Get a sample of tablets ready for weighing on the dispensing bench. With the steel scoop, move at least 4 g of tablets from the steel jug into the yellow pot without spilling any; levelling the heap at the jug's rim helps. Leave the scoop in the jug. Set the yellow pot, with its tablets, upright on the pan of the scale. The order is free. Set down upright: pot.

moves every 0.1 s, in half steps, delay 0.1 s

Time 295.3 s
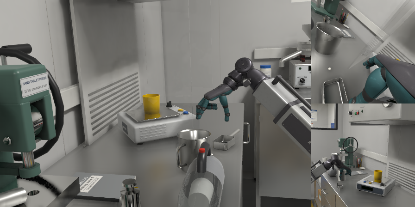C512 R552583564486599493401486492093t515491622i524603619m506604623r491532582l482532572e598553559

R523502512495520491500t500508500i500492502m500492500
R529504517494526489500t500510500i500491502m500490500r500500499
R533504519495530487500t500510500i500491502m500489500
R534506522493530486500t500511500i500492502m500489500
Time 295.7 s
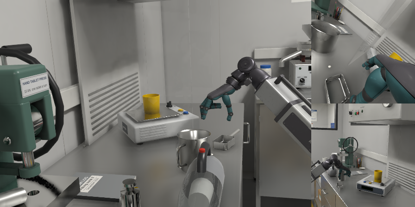C512 R556584566490599491401491504082t515499622i524595621m506596623r491531579l482532570e601553558

R534506522493530486500t500511500i500492501m500489500
R532506521495528487500t500509500i500491500m500489500
R529506517495528487500t500507500i500490500m500489500
R529508517494526489500t500505500i500490500m500489500
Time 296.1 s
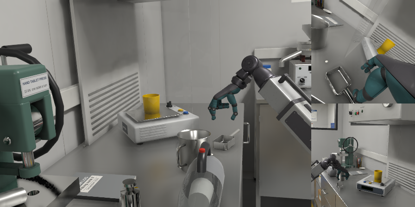C512 R564585571497599487404501526057t515511622i524584623m506582623r491531579l482532571e605552558

R529510517494526489500t500505500i500490500m500495500
R529512517496526489500t500506500i500496500m500495500
R528514517496524489500t500507500i500496500
R526518516496522489500t500498500r500500499
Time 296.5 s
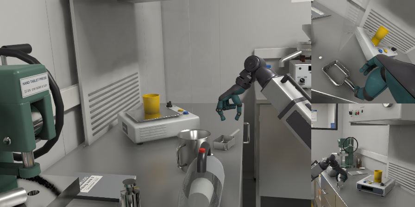C512 R571587575502599483411510544039t515518622i524572623m506573623r491531579l482532571e607552559

R522524514496520489500t500507498i499493499m500494498r500499497l501500498
R516534509497516492500t500503500i500499500m501500500r500500499l500501500
R511544505498510495500t500504500i500499500m500499500
R504544500t501509498i500496499m500497499r500499497l501500499
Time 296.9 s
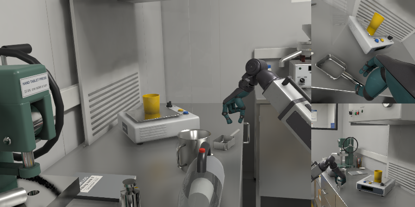C512 R576593578506598479419517557029t515524621i523568623m506568622r491531578l482532569e609555560

R498538495500498500500t500501500i500501500m500501500r501500500l501500501
R496522494r500500501
R497508497r500500501
hold
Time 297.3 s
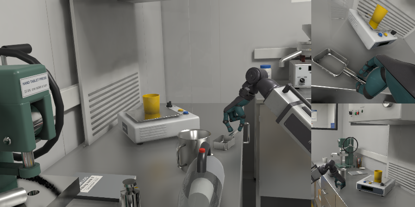C512 R576600578506597478420518557025t516528621i524567623m506568622r492531578l482532569e609562559

Ri500501500
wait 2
R500510500
R500518500
R498518499
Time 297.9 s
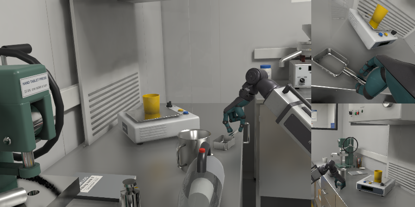C512 R576601578506597478420518557030t515525622i524570623m506570623r491531579l482532570e609563559

R498514499
hold
hold
Rt500502500i500499500m500499500
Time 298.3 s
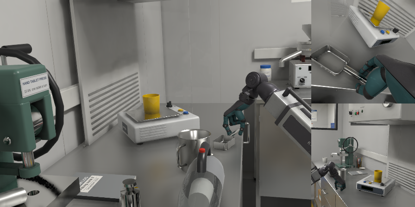C512 R576604578506597478420518557030t515525622i524570623m506570623r491531579l482532570e609566559

Rt500505500i500495500m500495500
Rt500509500i500492500m500492500
Rt500510500i500490499m500490500
Rt500503499i500498500m500499500r500500499
Rt500507497i499497499m500498498r500499496l501500498
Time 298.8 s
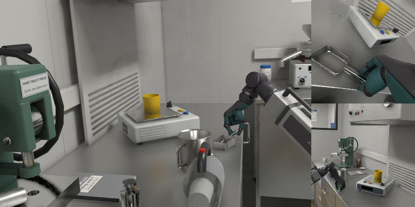C512 R576604578506597478420518557017t515532622i524564623m506563623r491531579l482532570e609566559

Rt501510496i499496499m499497498l501499496
Rt501509497r500499496l502499496
Ri499495499m500495499r500499496l502499496
Rr500499496l501499496
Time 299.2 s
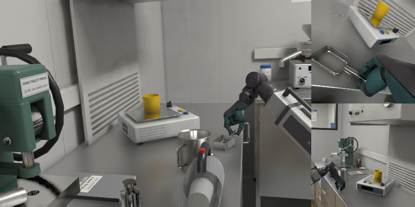C512 R576604578506597478420518557013t515534621i523563623m506562622r492530575l483531566e609566559

Rr500499496l501499496
R497498497503500499500i500495499r500499496l501499496
R496486494506500496500r500499496
R493472490510500491500r500499496l500500498
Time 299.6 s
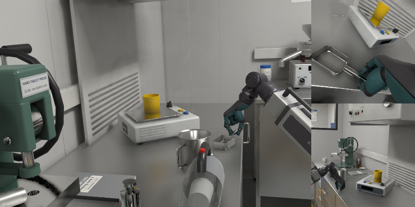C512 R576604578507598480420517557013t515534621i524562623m507562623r492529571l484530561e609566559

R491464490513500490500r500499496
R489462486516500489500
R488458482516500488500r500500496l500501499
R487456481516500488500
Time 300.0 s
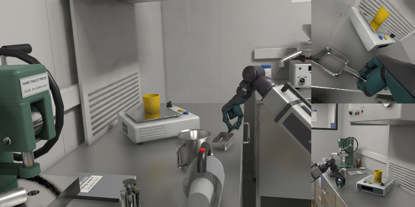C512 R575597576514599490421517559013t516534621i524562623m507561623r492528567l483530559e605559554

R486458478518498488500
R483460475518498488500
R480462471517500486500
R480464471517500486500t500509498i499494499r500501498l501500500
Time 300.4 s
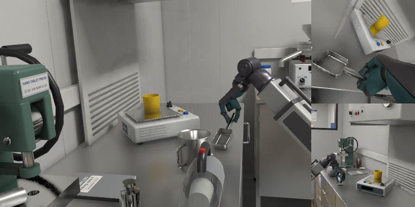C512 R572588572522597503422516561012t516534621i524563623m507560622r492528565l483531557e599552545

R478466471518500488500
R477468468518500488500
R476472465517500486500t501509497i499493498m499496499r499500498
R474474465517500486500
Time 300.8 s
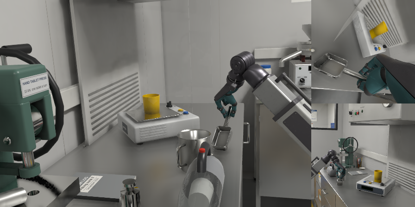C512 R568581566531594515424515563011t515535622i524562623m506560622r492529565l483531557e591546535

R472476464516500488500
R473478462516500488500
R471482461519500487500m500499500
R471486461519498487500
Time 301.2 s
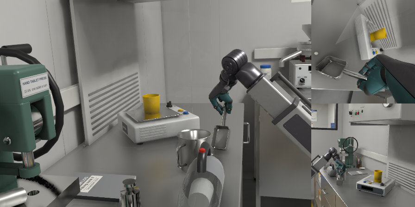C512 R563576559540588527426514565010t515535622i524562623m506558622r492529564l483531556e583544524

R471488461516498488500
R474488465514500489500m500498499l500500501
R484482477
R493476490503500497500
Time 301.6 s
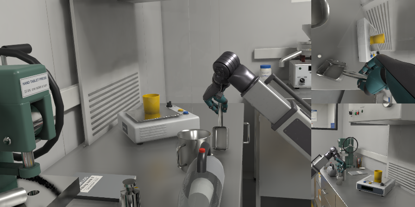C512 R558573552547580537426512567008t515536621i524562623m506557622r492529564l483530556e575544513

R498482499t501505499m500501500
Rt500501500i500499500
Rt500501500m501500500
Rt500502499i500500501
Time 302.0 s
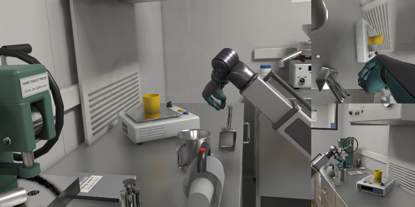C512 R558570552547580538427512567000t516542620i523556621m506557621r492529564l483530557e573541512

Rt499495502i501505501m500501501r500503514l500502514
Ri501502501m500502502
Rt499497501m500501501r500502510
Rt500498501i500499500l500501502
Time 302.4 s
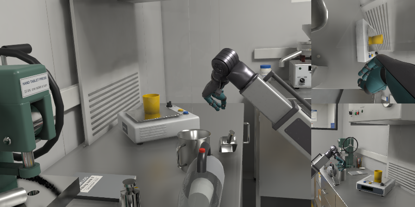C512 R558570552547580538427512567005t515539621i524559622m506558622r492530576l482531567e573541512

Rl500500501
Rl500500501
hold
R499500497t500499500i500501500m500502500
R498514495493494501500t500495500i500504501m500505500
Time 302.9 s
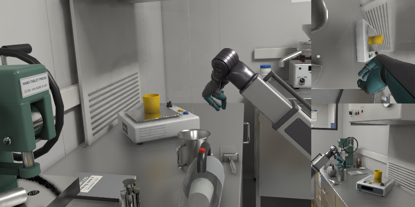C512 R558570552547580538427512567006t515537622i524559622m506558623r492531578l482532570e573541512

R498534490486488502500t500492500i500508501m500508500
R501542483481482504500t500490500i500511501m500510500
R503540473478480506500t500489500i500513500m500511500
R504538467476480505500t500488500i500513500m500511500
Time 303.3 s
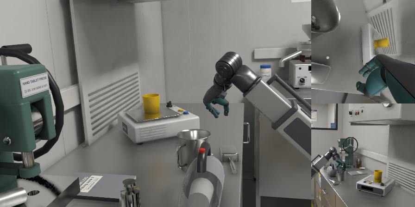C512 R558577549542584533420517557025t515528622i524568624m506568623r492531578l482532570e577544513

R505536465476480505500t500488500i500510499m500511500
R505534463476478505500t500488500i500509499m500511500
R506534461477478507500t500489500i500509500m500511500
R506532461477480507500t500489500i500510500m500511500
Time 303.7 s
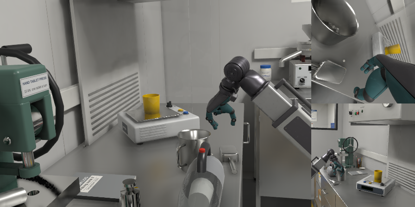C512 R559585541535591524412523541054t515513622i524582623m506582623r492531578l482532570e583548514

R507532459478480506500t500490500i500509499m500509500
R506530457477478507500
R506526457477478507500
R505518454480480511500
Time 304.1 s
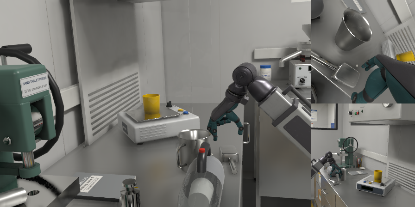C512 R560591532527595514405523522075t515502622i524592622m506592623r492531578l482532570e589553515

R502512451481482513500
R501510459486486516500
R495510476494490515500
R496508489498496510500
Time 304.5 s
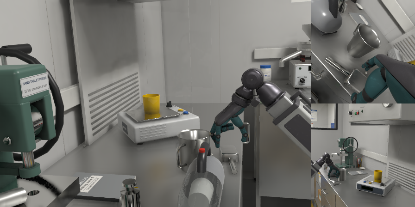C512 R561594523517598507402517509076t515502622i524593622m506593623r492531578l482532570e596557514

hold
hold
hold
R498504499
R498516499e500516500
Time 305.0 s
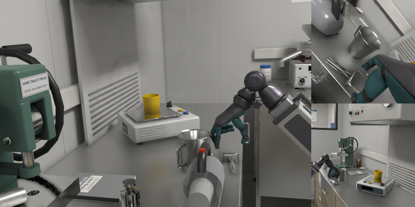C512 R560595522513599506401512507076t515502622i524593622m506593623r492531578l482532570e597559514

R498530499e500530500
R498542499e500542500
R498542499e500542500
R498534499e502534501
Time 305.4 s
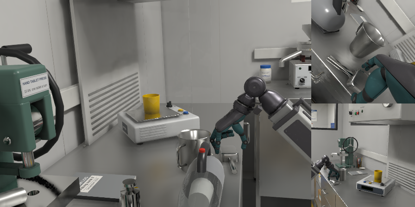C512 R560601522513599506401512507076t515502622i524593622m506593623r492531578l482532570e597565514

R498518499
hold
hold
hold
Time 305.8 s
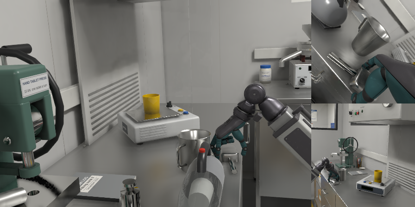C512 R560605522513599506401512507076t515502622i524593622m506593623r492531578l482532570e597570514

hold
R497500501
R498498505t500502500i500498500m500498500
Rt500505500i500495501m500494500
Rt500508500i500492501m500491500
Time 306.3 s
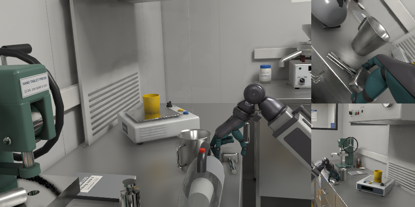C512 R560605523513599506401512507075t515502622i524592622m506592623r492531578l482532570e597570514

Rt500510500i500492500m500494500
Rt500509500i500496500m500495500
Ri500497500m500495500
Rt500501500m500497500r500500499
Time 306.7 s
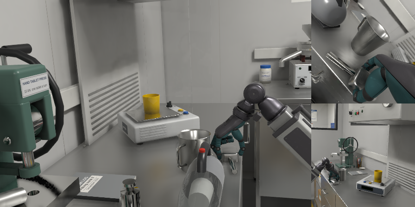C512 R560605523513599506401512507059t515511622i524584623m506585623r492531578l482532570e597570514

Rt501512498i499491500m500491498r500499497l501500497
Rt502525495i499486499m499486497r500499496l501499496
Rt502527494i499485499m499486497r500499496l502499496
Rt502531493i499482499m499482497r500499496l501499496
Rr500499496l501499496
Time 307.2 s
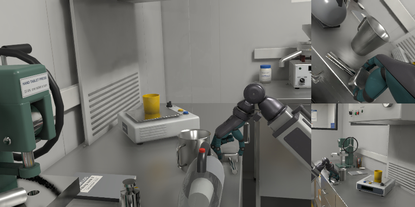C512 R560605523513599506401512507055t515512622i524582623m506582622r492530575l483531566e597570514

Rr500499496l501499496
Rm500483496r500499496l501500496
Rt502530492r500499496
Rt502529493i499484498m500484496r500499496l500500498
Rt501528493r500499496l500500498
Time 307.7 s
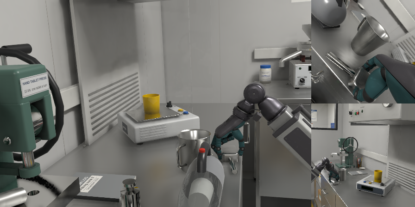C512 R560605523513599506401512507055t515512622i524582623m506582623r492528569l484530560e597570514

Rt501527494m500485497r500500496
R497498501t501525494i499486499m500486497l500501499
R495494502t501522495i499488499m499488497r500500497l500501499
R489490510t501519496i499489499m499489498r500500497
R485490515t500518497i499489500
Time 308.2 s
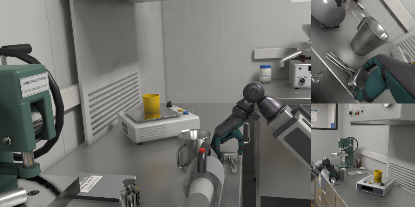C512 R559604524513599506401512507055t515512622i524582623m506582623r492528565l483531557e597569515

R486494511t500517497i499489500m500489498r499501498
Rm500490498
R498498499t501519496m500489498
Rt501523495i499487499m500487497
R498498499497500501500t501524495i498486499m499486497
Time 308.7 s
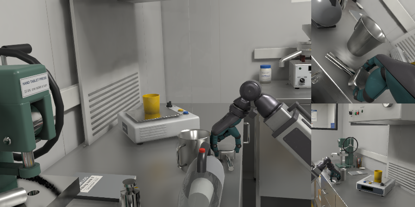C512 R558603526513599506401512507055t515512622i524582623m507582623r492529564l483531556e595568517

R498492505488504501500t501525495i498485499m499485497
R496484514478508501500t501524495i499486499m499486497
R493480521469510501500
R490480522466510502500
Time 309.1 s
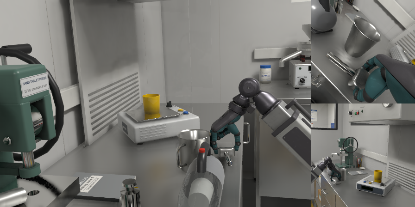C512 R557602527512599498401512509055t515512622i524582623m506582623r492529564l483531556e595566521

R489480524465510504500
R491482525465512504500
R491484525465512504500t501523495i499487499m500487497
R492484523464510506500
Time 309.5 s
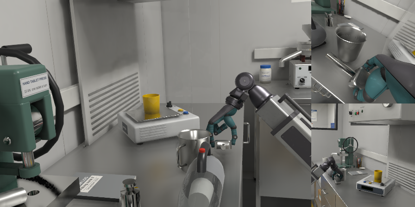C512 R555598531508596472402512513055t515512622i524582623m506582623r492529564l483531556e594564534

R492486523464510506500
R492488523466510507500t502522496
R492490523465510509500
R492492523465510511500
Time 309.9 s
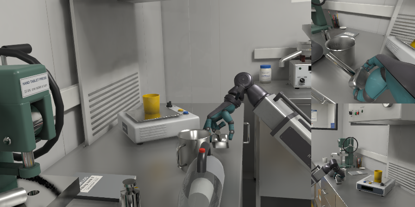C512 R554594536500584445402512518055t515512622i524582623m506582623r492529564l483531556e595566546

R493492521465508511500t501521496i499488499m500488498
R492494518465508511500t501520496
R492496518463508510500
R492500518463508510500
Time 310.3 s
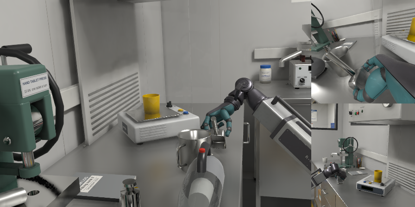C512 R552592539490566426403509521055t515512622i524582623m507582623r492529564l483531556e598572557

R493502516465508511500
R493504512466506513500t502519497i499489500m499489498
R493504512468506514500t502518497
R493506512469506510500
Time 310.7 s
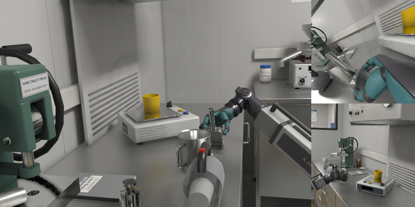C512 R550591542482546413403507523055t515512622i524582623m507582623r492529564l483531556e600582564

R494506508472504509500t502521496i499488499m500488498
R493506506474504510500t502525495i499486499m500486497
R494508504476504509500t502526494i499485499m500485497
R494508504479502508500t502525495i499486499m500486497
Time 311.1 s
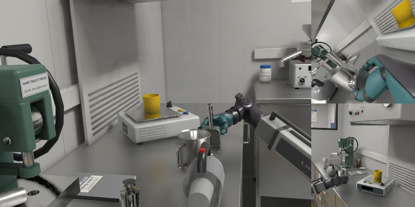C512 R549592544477525406403504525055t515512622i524582623m506582623r492529564l483531556e601592567

R494506504482502507500t502523495
R494506504484502506500
R496504500t501522496i499487500m499487498
R498502499497500501500t501521496i499488499m499488498
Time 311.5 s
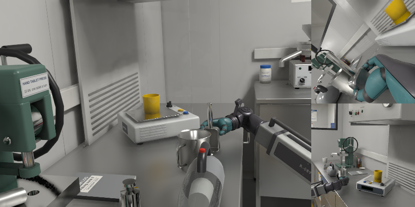C512 R548593546474509404404502526055t515512622i524582623m507582623r492529564l483531556e601600568

R499500497
Rt502526494i498485499m500485497
Rt502525495
Rt502523495i499487499m500486497
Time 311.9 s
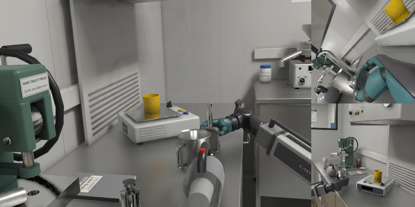C512 R548593545474509404403502526055t515512622i524582623m506582623r492529564l483531556e601601568

R497500497502500501500t502522495m499487497
R496504494504500500500
R495506491
R496506494t502521496i499488500m500488498
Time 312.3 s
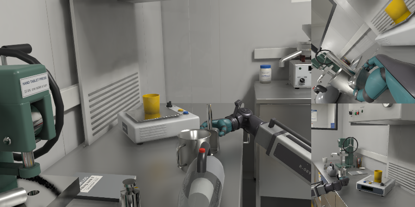C512 R547594545474510404403502526055t515512622i524582623m506582623r492529564l483531556e601601567

Rt502520496
hold
Rt502524495i499486499m500486497
Rt502528493i499484498m500484496
Rt502529493i499483498
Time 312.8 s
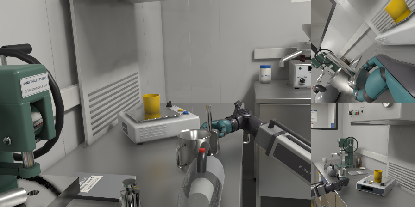C512 R547594544474510404403502526055t515512622i524582623m506582623r492529564l483531556e601601567

Rt502528493
Rt502526494i499486499m499485497
Rt501513498i499493500m500493499r500500499
Rt500500499i499500500m501500500r500500501
Rt500499500i500501500m500501500r499500500
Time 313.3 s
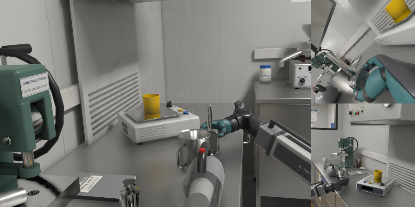C512 R547594544474510404403502526056t515512622i524582623m506582623r492529564l483531556e601601567

Rr500500499
Rt500499500m500501500r500500499
Ri500501500
Rt501495500i500505500m500505500r500500501l500500501
Rt501494500i500507500m500505500r500501506l500500502
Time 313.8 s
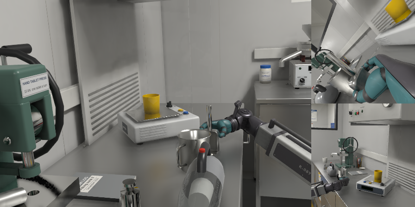C512 R547594544474510404403502526060t514509622i524584623m507584623r492528565l483531556e601601567

Rt500497500i500504500l499500507
Rr499502509l500500510
Rt500502500r499502508l500501507
Rr500501503
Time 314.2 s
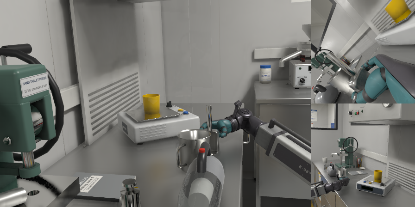C512 R547594544474510404403502526070t515505622i524590623m507589623r492529570l482531561e601601567

Rr500501503l500501502
Rl500501505
hold
Rl500500502
Rl500500501
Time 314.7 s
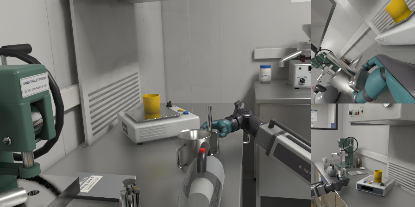C512 R547594544474510404403502526068t515506622i524589623m507589623r491531578l482532569e601601567

R502500505
R507500518
R511496529
R513492534
